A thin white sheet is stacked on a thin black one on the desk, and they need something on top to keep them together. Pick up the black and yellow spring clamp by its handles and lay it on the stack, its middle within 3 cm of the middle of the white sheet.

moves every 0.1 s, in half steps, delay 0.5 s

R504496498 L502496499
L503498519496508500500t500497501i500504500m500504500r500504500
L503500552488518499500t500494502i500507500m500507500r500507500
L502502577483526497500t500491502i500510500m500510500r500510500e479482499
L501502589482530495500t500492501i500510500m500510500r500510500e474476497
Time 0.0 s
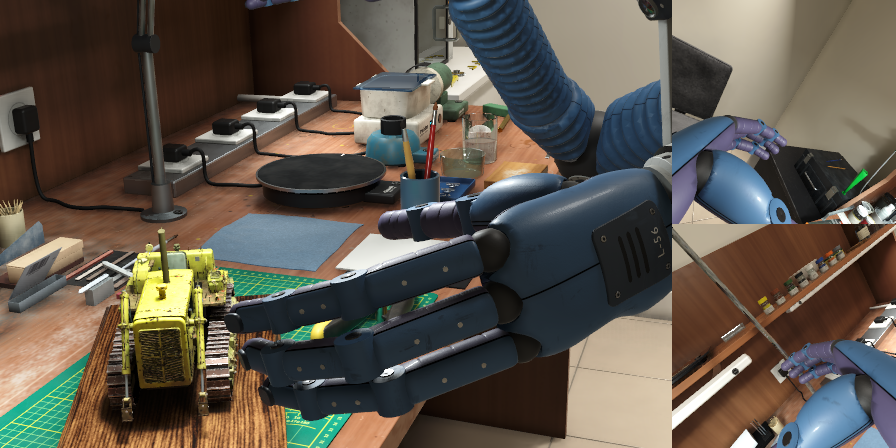C520 R471526534405520477477500597116t515473639i523611642m506611642r489611637e587594595 L493543359415528545547498589116t515527639i523389642m506389642r489389637e609623304

L501504589480532496500t500494500i500505500m500505500r500505500e472474498
L502506590480532496500t500498500i500501500m500501500r500503500e470476502
L502510590480532496500t500490502i500505500m500503500e470476506
L501510591480532496500t500499500i500502500m500502500e466472508
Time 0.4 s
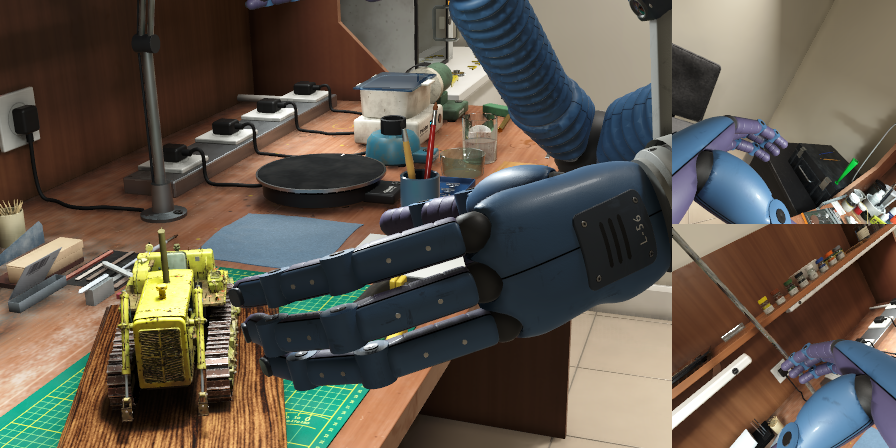C520 R471526534405520477477500597116t515473639i523611642m506611642r489611637e587594595 L493544366420532550554502584113t515522640i523394642m506394642r489394637e608622304

L501512589480532496500r500501500e465472511
L501514589480532496500e462472514
L501514589480532496500e459470516
L501516591480532496500e459468520
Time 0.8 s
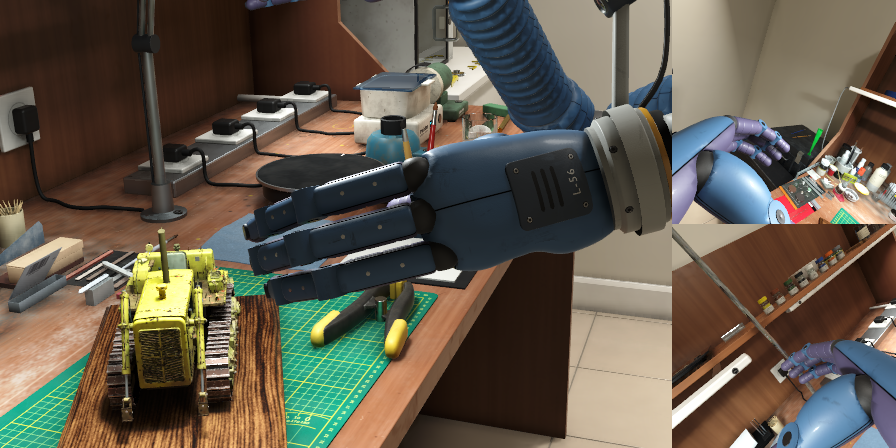C520 R471526534405520477477500597116t515473639i523611642m506611642r489611637e587594595 L493546387434542562572512569099t515515641i523401642m506401642r490401637e602617303

L500520589482532495500e458468523
L501520589482532495500
L501524589480532496500
L501524589480532496500
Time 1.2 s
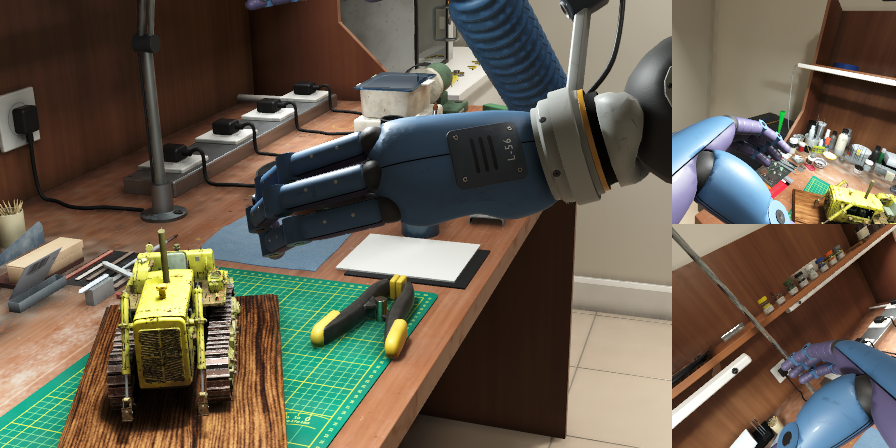C520 R471526534405520477477500597116t515473639i523611642m506611642r489611637e587594595 L494550406450554568586518548095t515514641i523404642m506403642r490402637e594611305

L501526589480530496500
L502530586480530496500e457466539
L502534586480532496500e459466538
L502536584480532496500e460468545
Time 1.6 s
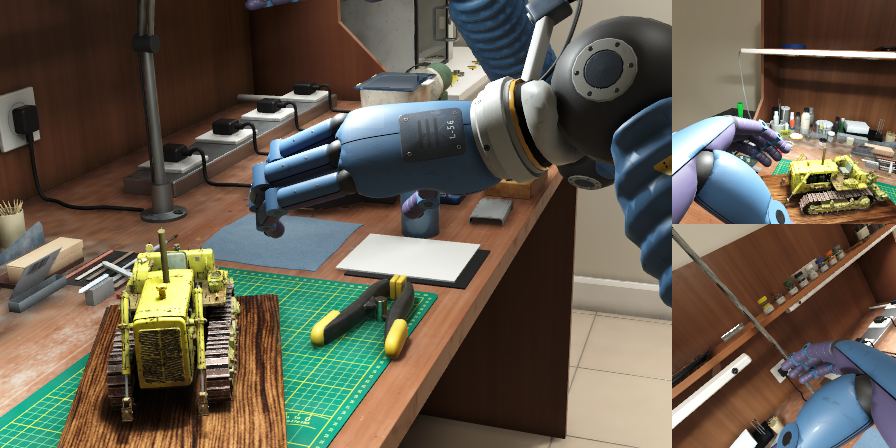C520 R471526534405520477477500597116t515473639i523611642m506611642r489611637e587594595 L494556426468565569595521524095t515514641i523404642m506403642r490402637e585604310

L502540581480530496500e462472550
L504544581483530497500e464474554
L504550576483530497500
L504558572480530496500
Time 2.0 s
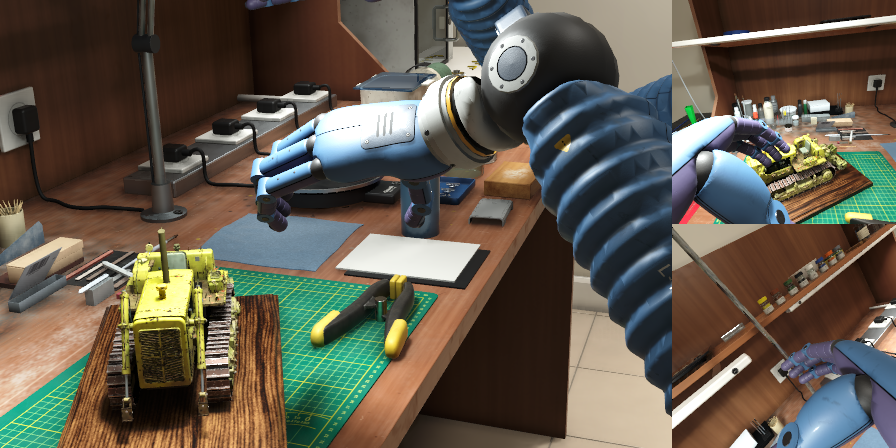C520 R471526534405520477477500597116t515473639i523611642m506611642r489611637e587594595 L495565447488577563598519495095t515514641i523404642m506403642r490402637e574595319

L504556558483526497500
L507552541488520499500
L506538521
L505514506498504501500
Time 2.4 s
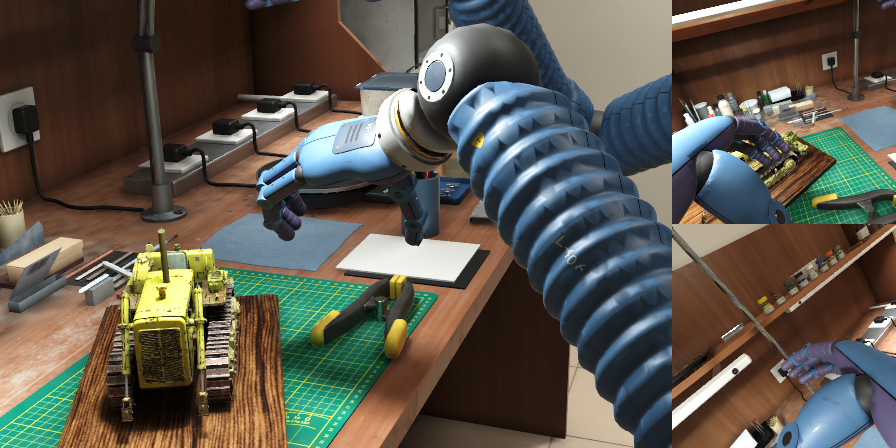C520 R471526534405520477477500597116t515473639i523611642m506611642r489611637e587594595 L496574462502584554595515474095t515514641i523404642m506403642r490402637e568590327

hold
L502494499500500500500
hold
L505504511495498503500e489480505
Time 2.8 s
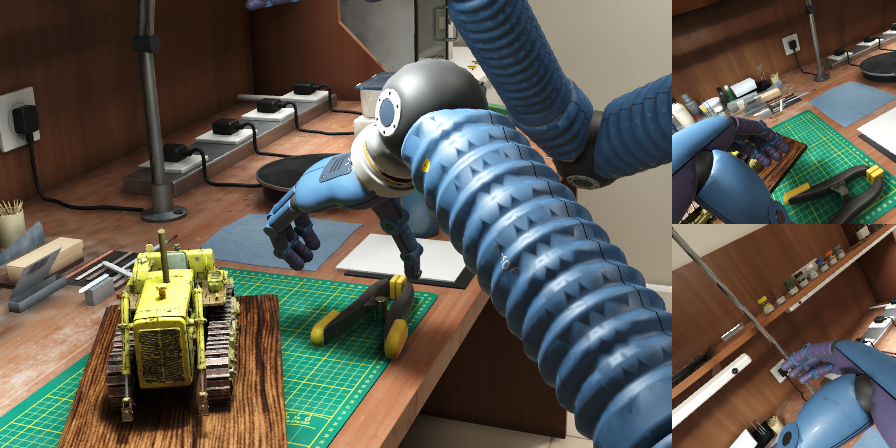C520 R471526534405520477477500597116t515473639i523611642m506611642r489611637e587594595 L497588473512589543590509456095t515514641i523404642m506403642r490402637e564589337

L512516525485498505500e476450510
L517530534478498509500e466424512
R503496501 L516544532474498511500e462408514
L513552522476498510500e467410514
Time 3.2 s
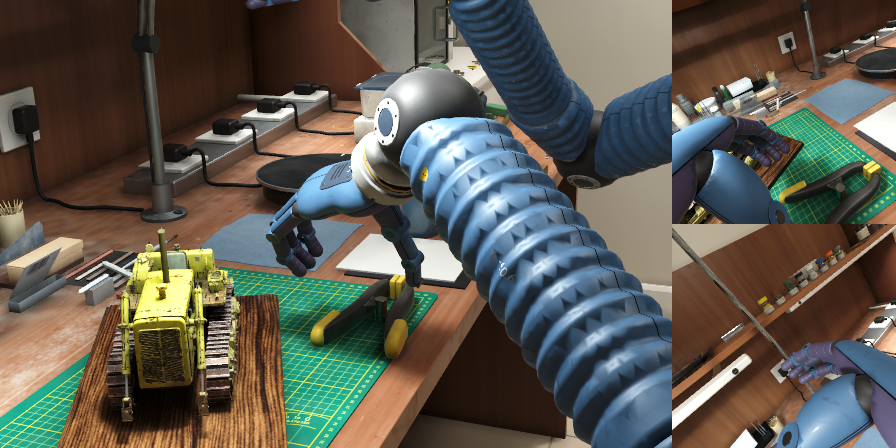C520 R471526534405520477477500597116t515473639i523611642m506611642r489611637e587594595 L497588473512590543589509456095t515514641i523404642m506403642r490402637e564589337

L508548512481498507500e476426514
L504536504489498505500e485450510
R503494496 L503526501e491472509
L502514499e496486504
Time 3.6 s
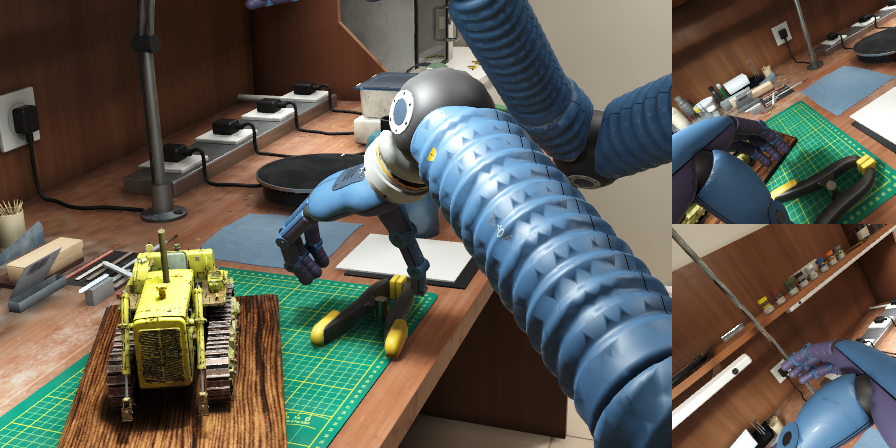C520 R471526534405520477477500597116t515473639i523611642m506611642r489611637e587594595 L499594478508594532589508456095t515514641i523404642m506403642r490402637e559579338

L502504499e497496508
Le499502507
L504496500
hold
